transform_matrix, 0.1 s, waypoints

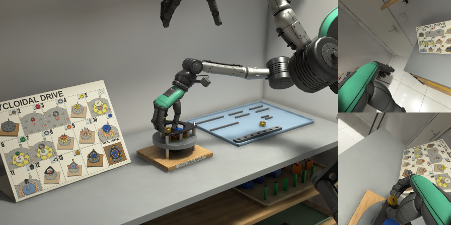R 584 -255 933, 1 -2 -100, 86 51 0, 29, tips 15 25 125, 23 69 126, 6 69 125, -10 40 63, -22 40 57. L 540 187 1366, 0 1 -100, -100 0 0, 96, tips 15 12 123, 21 -106 124, 4 -106 125, -13 -107 122, -28 -104 102. Base. Camera 624 1384 1572, -3 -94 -34, -100 3 0
right matrix: -0.514 0.858 0.009 0.584 0.858 0.514 -0.015 -0.255 -0.018 -0.001 -1.000 0.933; gripper: 0.029; thumb: 0.015 0.025 0.125; index: 0.023 0.069 0.126; middle: 0.006 0.069 0.125; ring: -0.010 0.040 0.063; little: -0.022 0.040 0.057
left matrix: 0.000 -1.000 0.000 0.540 -1.000 0.000 0.005 0.187 -0.005 0.000 -1.000 1.366; gripper: 0.096; thumb: 0.015 0.012 0.123; index: 0.021 -0.106 0.124; middle: 0.004 -0.106 0.125; ring: -0.013 -0.107 0.122; little: -0.028 -0.104 0.102
base: 0.000 0.000 0.000

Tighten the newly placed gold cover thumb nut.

right matrix: -0.934 0.357 0.012 0.587 0.357 0.934 -0.002 -0.255 -0.011 0.003 -1.000 0.932; gripper: 0.030; thumb: 0.015 0.025 0.124; index: 0.024 0.070 0.126; ring: -0.010 0.040 0.066; little: -0.022 0.040 0.058
left matrix: 0.000 -1.000 -0.001 0.540 -1.000 0.000 0.000 0.188 0.000 0.001 -1.000 1.366
base: 0.000 0.000 -0.001
